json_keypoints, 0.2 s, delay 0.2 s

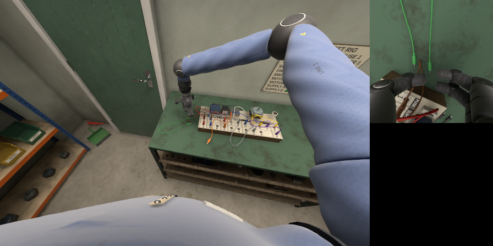R 756 108 71, 5 -11 -99, 88 48 -1, 20, tips 0 -22 159, 15 20 160, -15 20 160. Base. Camera 132 13 753, 60 12 -79, 19 -98 0
{"arm": {"points": [750.3, 121.2, 190.4, 738.7, 98.8, 71.4, 773.7, 117.8, 71.1], "thumb": [0.0, -21.9, 158.5], "index": [15.2, 20.4, 160.0], "middle": [-15.2, 20.5, 160.3]}, "base": [0.0, 0.0, 0.000]}

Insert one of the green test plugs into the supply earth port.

{"arm": {"points": [741.4, 123.3, 185.0, 729.8, 100.9, 66.0, 764.9, 119.9, 65.7], "thumb": [0.0, -22.6, 158.2], "index": [15.2, 21.0, 160.2], "middle": [-15.2, 20.4, 160.4]}, "base": [0.0, 0.0, -0.001]}
